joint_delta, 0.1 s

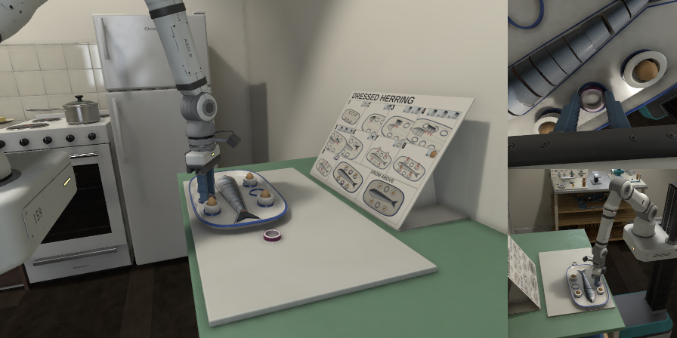R joints -33 47 117 1 16 64, 444 253 37, 1 1 -100, -52 -86 -1, 34. Torso joints 590. Camera 350 -506 327, 27 92 -29, 95 -29 -4

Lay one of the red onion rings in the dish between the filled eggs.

R500504499500497500499
